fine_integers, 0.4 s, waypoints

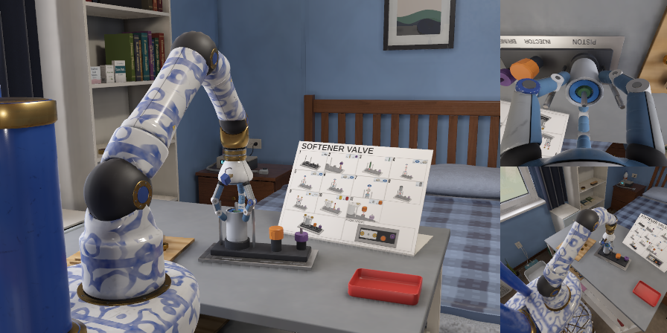R 590 44 118, 0 0 -100, 34 94 0, 51, tips 0 -32 146, 29 17 146, -30 17 146. Base. Camera -643 -573 510, 89 42 -19, 42 -91 -2
58979,4406,11845,-5361,-30950,77,5060,0,-3171,14614,2918,1688,14611,-2984,1726,14630,0,0,0

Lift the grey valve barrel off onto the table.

58998,4412,14228,-5362,-30951,76,3560,0,-1874,14183,1306,737,13963,-1370,819,14019,-1,0,0
